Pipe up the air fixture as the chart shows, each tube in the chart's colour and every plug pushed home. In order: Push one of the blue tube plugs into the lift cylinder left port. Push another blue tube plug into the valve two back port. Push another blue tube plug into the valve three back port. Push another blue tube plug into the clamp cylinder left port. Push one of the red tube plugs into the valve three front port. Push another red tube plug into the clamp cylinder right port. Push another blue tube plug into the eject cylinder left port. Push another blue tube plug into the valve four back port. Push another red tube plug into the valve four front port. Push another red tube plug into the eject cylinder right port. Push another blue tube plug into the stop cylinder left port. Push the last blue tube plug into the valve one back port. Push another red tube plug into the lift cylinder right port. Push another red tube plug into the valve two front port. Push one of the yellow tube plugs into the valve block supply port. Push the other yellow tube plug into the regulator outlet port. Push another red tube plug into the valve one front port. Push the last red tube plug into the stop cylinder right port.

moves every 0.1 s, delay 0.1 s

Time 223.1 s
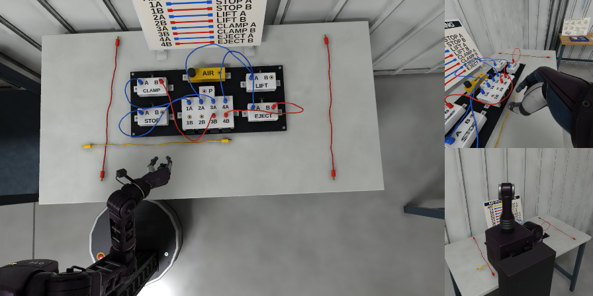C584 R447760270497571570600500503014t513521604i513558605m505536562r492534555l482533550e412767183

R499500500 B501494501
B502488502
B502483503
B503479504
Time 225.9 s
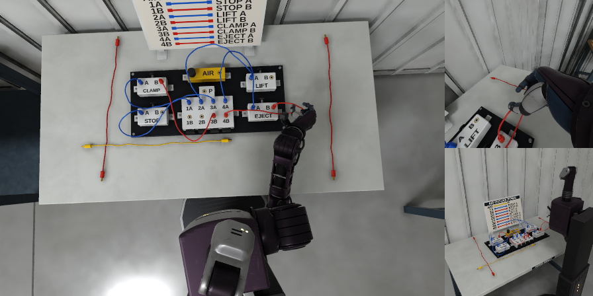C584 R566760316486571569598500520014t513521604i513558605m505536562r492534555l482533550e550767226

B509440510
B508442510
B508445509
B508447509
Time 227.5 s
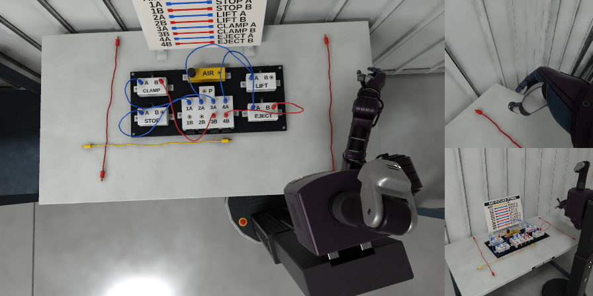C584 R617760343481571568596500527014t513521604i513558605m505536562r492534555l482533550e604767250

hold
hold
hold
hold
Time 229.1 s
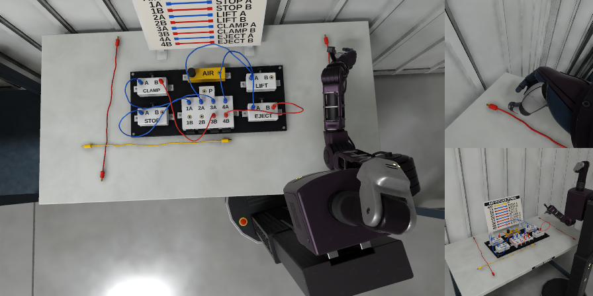C584 R604790376489575565599500517014t513521604i513558605m505536562r492534555l482533550e595764276

R494541521499501500500e518490529
R497530510e513492519
R499516503e508496509
Re504498503
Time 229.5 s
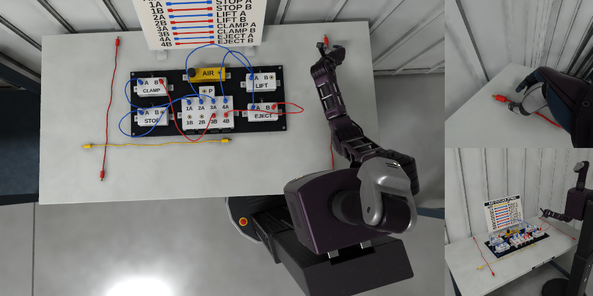C584 R603803382490576564599500516014t513521604i513558605m505536562r492534555l482533550e600761284

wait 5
R500499499
hold
hold
hold
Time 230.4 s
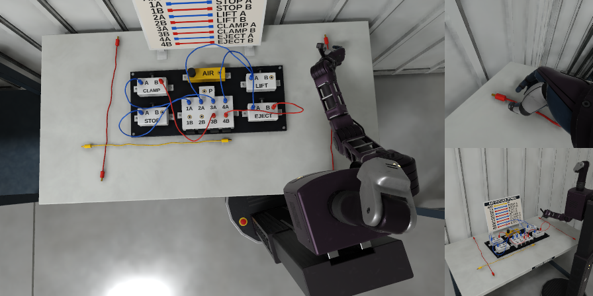C584 R603803382489576564599500516014t513521604i513558605m505536562r492534555l482533550e600761284

R500504505e503496508
R500508511501501500500e504492517
R501511517e501489522
R500512518e496488523
R501512517
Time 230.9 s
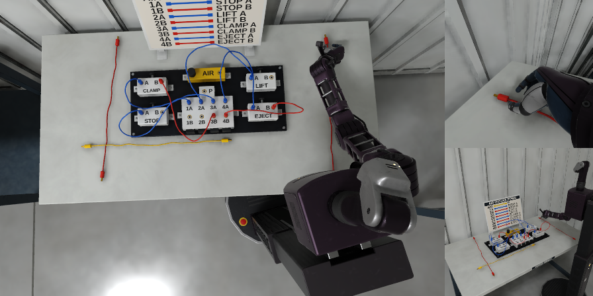C584 R604806386490575565599500515014t513521604i513558605m505536562r492534555l482533550e601757292

R500512514501500500500
R500511510
R499510506
R499506502
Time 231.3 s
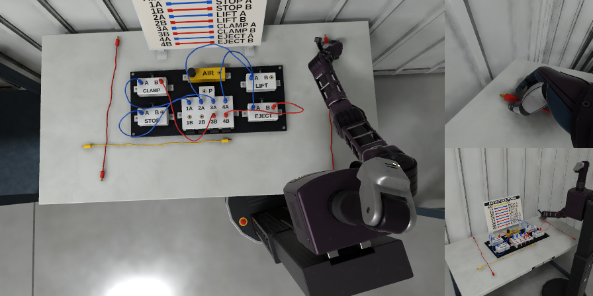C584 R604811392490575566599500515014t513521604i513558605m505536562r492534555l482533550e598752299

hold
hold
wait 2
Rt499504500i500496500
hold
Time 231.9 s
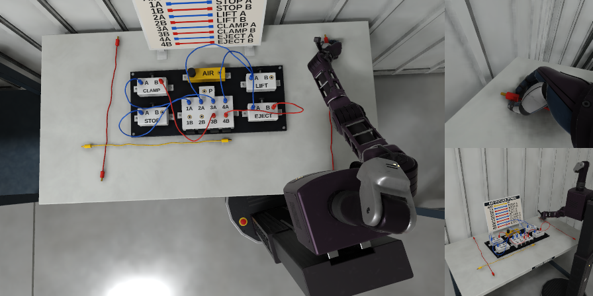C584 R604812392490575565599500515013t514521604i513558605m505536562r492534555l482533550e597752300

Rt499505500i500496500
Rt499504500i500496500
Rt499504500i500496500
Rt499505500i500495500
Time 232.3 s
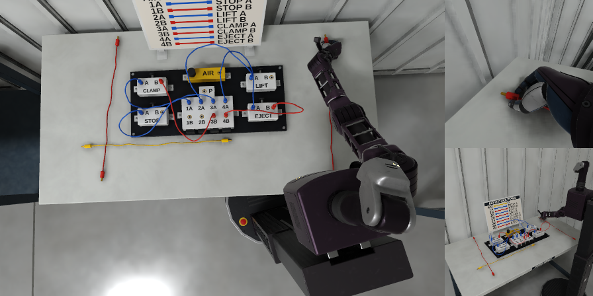C584 R604812392490575565599500515006t514526605i513552605m505536562r492534555l482533550e597752300

Ri500495500
Rt499504499i500496499
Rt500510496i502491496m500500499r500500498l500500499
Rt501516494i503485494m500500497l500500498
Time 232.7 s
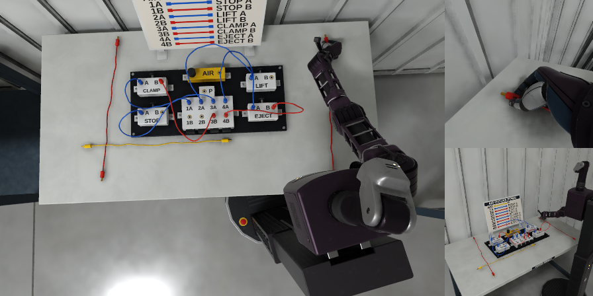C584 R604812392490575565599500515003t514527605i513550605m505536562r492534555l482533550e597752300

Rt500514495i502488495r500500497
Rt500508497i501493497m500500497l501500498
Rt499506498i500494498m500500497r500500498l501500498
Rr500500498
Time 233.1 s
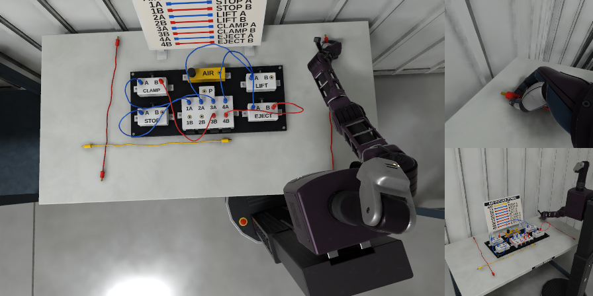C584 R604812392490575565599500515003t514528604i513550605m505536558r492534552l483533547e597752300

Rm500500497r500500498l500500498
R499498499t500508498i501492498r500500498l500500498
R497489498t500510497i502490497m500500498r500500498
R494479496m500501498r500501498l500501498
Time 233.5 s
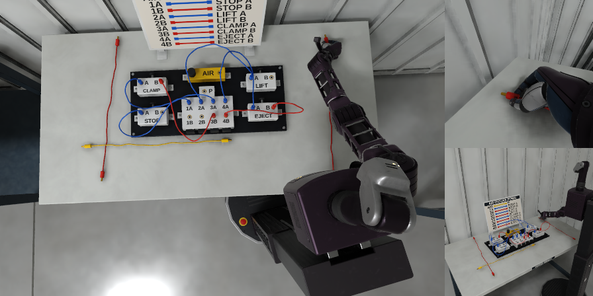C584 R604811392490575565599500515003t513528604i513550605m506536555r492533550l482533545e597752299

R491472492501496496500t501511497i502489496
R488470490501490490500t501514496i502486495
R484470488502483482500t501516495i502484494r499501499l500501499e518512478
R480471487503477476500t502518493i503482492m500500499e524510479
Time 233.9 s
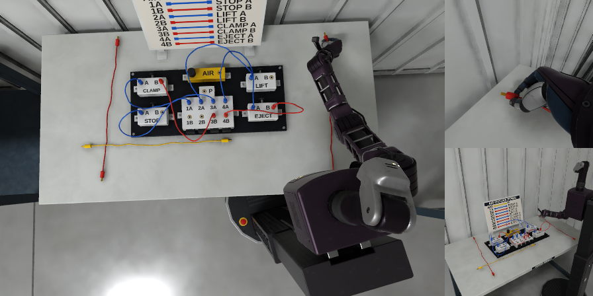C584 R600800389491576565596489526003t513529604i513550605m506537553r492535548l482535543e601757291

R477474484503473473500t503521492i504480491
R475476482503472472500t503523490i504478489r500501499
R473478481503472472500t503524489i504477488
R472480481503471473500i505477489
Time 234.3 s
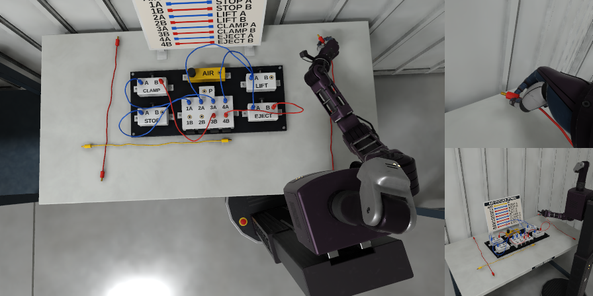C584 R591791383495576565571457555002t514529604i513549605m506537553r491536547l482535543e611760283

R472481481503471473500
R472481480503471472500e531493495
R472481480504472472500e531490499
R472481480504472473500
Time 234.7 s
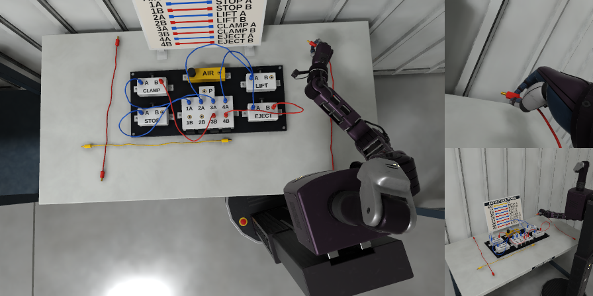C584 R581784375498575567527436572002t514529604i513550605m506537553r491536547l482535543e622758280

R472482481503472473500
R472481481503472472500
R472481481503472472500
R472481481503471472500
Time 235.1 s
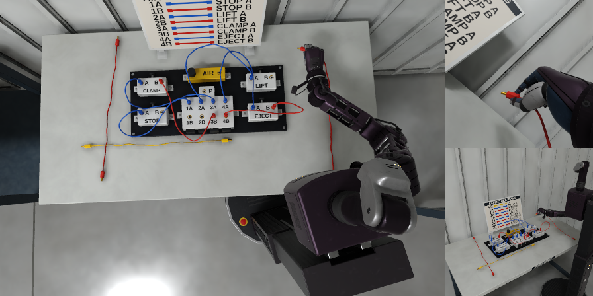C584 R570777368501572569477433570002t514529604i513550605m506537553r491536547l482535543e631753283

R472481481502471473500
R472481481502472473500e519470529
R472481481503472472500
R472481481503472472500
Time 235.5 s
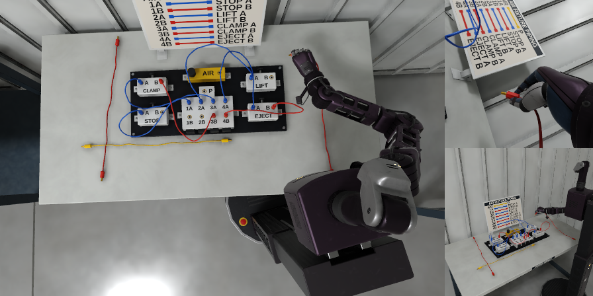C584 R560770361500570572432448551002t514529604i513550605m506537553r491536547l482535543e638743293

R472482481502471472500
R472486481502472472500
R473498481502472472500
R474511482502473474500
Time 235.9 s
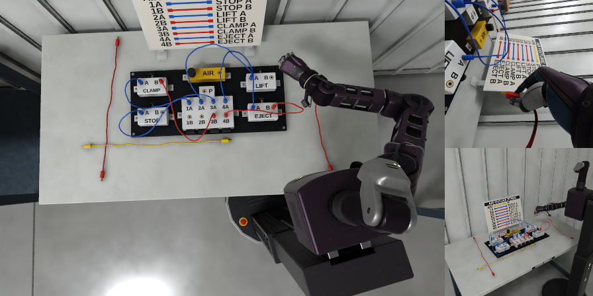C584 R550765354499567574405477519002t514529604i513550605m506537553r491536547l482535543e638732305

R479522486502478479500
R485528490501484484500
R492534494500491491500
R496536497e491511497
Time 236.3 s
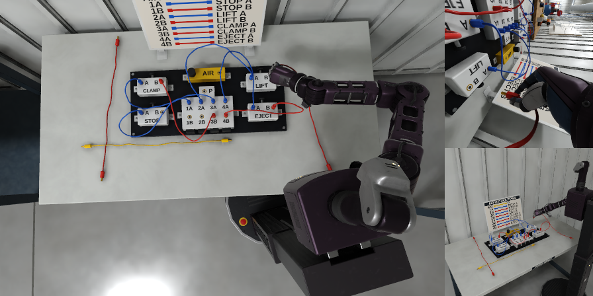C584 R543775350497566575400499496002t514529604i513550605m506537553r491536547l482535543e632730310

R499536498t501519492i504479491
R499530499t501517493i504482492r500501500
R499527499t500510497i502489496
R499522499t500510497
